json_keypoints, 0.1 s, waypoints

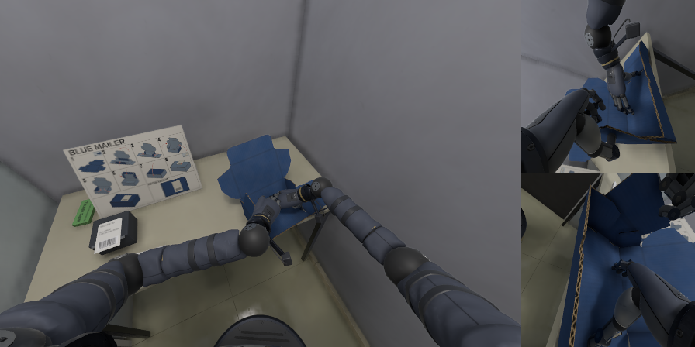R 578 -74 6, 28 5 -96, -12 99 2, 96, tips 15 -26 115, 21 120 116, 4 120 117, -13 120 113, -28 116 94. L 475 9 128, 43 26 -86, -79 57 -22, 31, tips 15 -15 107, 16 -79 108, 6 -43 74, -10 -40 66, -21 -39 59. Base. Camera 129 4 704, 69 4 -73, 5 -100 0
{"right": {"points": [545.1, -80.5, 121.5, 585.1, -132.1, 5.3, 571.1, -16.9, 7.3], "thumb": [14.9, -25.8, 115.0], "index": [21.3, 119.6, 115.7], "middle": [4.2, 119.9, 117.0], "ring": [-12.6, 120.1, 113.3], "little": [-28.0, 115.5, 93.8]}, "left": {"points": [423.5, -22.6, 231.8, 455.1, 23.9, 122.7, 495.7, -5.4, 134.1], "thumb": [14.9, -14.7, 107.3], "index": [15.7, -78.6, 108.4], "middle": [6.3, -43.5, 74.4], "ring": [-9.7, -39.8, 65.8], "little": [-21.4, -39.4, 59.3]}, "base": [0.0, 0.0, 0.000]}

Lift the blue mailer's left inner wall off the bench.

{"right": {"points": [544.9, -80.7, 116.4, 584.4, -133.0, 0.3, 570.5, -17.8, 1.7], "thumb": [17.9, -25.8, 115.0], "index": [22.3, 116.6, 116.4], "middle": [4.2, 120.0, 117.1], "ring": [-12.7, 120.1, 113.3], "little": [-28.7, 117.5, 91.7]}, "left": {"points": [386.9, 33.5, 222.8, 427.1, 66.3, 111.7, 466.1, 38.3, 129.2], "thumb": [15.5, -14.9, 107.8], "index": [15.7, -78.7, 108.4], "middle": [6.3, -43.6, 73.8], "ring": [-9.8, -40.0, 65.8], "little": [-21.0, -39.5, 59.3]}, "base": [-0.7, 0.0, 0.000]}
